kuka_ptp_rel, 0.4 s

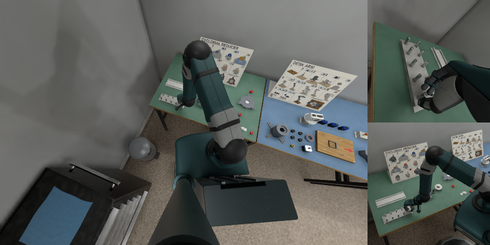R joints -18 62 118 -37 0, 502 158 49, 0 0 -100, 95 30 0, 15, tips 15 32 125, 24 62 125, 7 62 125. Torso joints 801. Base. Camera -4 169 926, 36 -2 -93, -7 -100 0

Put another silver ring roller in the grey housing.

PTP_REL {A1 0.15, A2 0.11, A3 -0.12, A4 0.02, A5 -0.11}
GRIP(7.4)
SET_thumb({thumb_x 0.1, thumb_y 4.9, thumb_z 0.0})
SET_index({index_x 0.0, index_y -3.4, index_z 0.0})
SET_middle({middle_x 0.0, middle_y -4.9, middle_z -0.1})
